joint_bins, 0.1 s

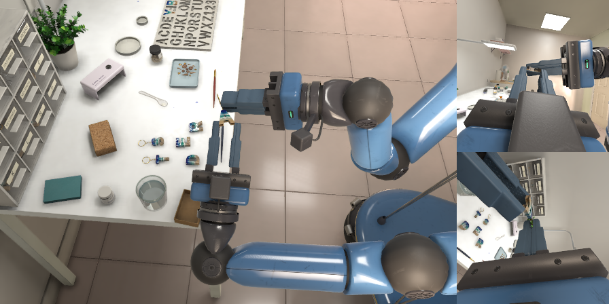R joints -23 37 119 -41 -84 102, 666 -128 293, 92 -32 -21, 22 -1 98, 4. L joints -10 61 29 124 -93 -91, 678 -82 275, -20 -81 55, -98 21 -4, 24. Torso joints 336. Camera 730 325 798, -8 -57 -82, -99 13 1

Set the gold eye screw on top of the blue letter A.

128 130 127 129 123 125 13 128 128 128 128 128 128 1 128
